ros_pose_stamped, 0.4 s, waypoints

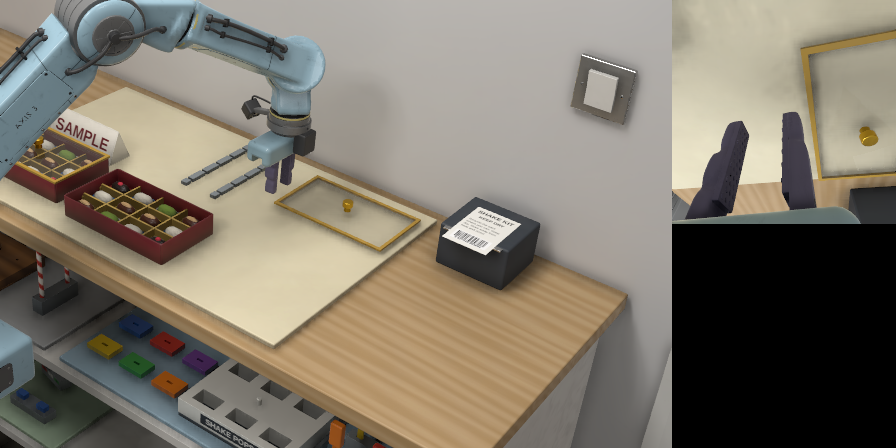R 589 -248 966, -4 1 -100, 100 1 -3, 28. Camera -643 -1139 1850, 71 45 -54, 58 -81 8
pose: {position: {x: 0.5895, y: -0.2485, z: 0.9661}, orientation: {x: -0.702, y: -0.712, z: 0.009, w: 0.016}}
gripper: {position: 0.0281}

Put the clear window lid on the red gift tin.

pose: {position: {x: 0.6750, y: -0.3195, z: 0.9566}, orientation: {x: -0.708, y: -0.706, z: 0.003, w: 0.004}}
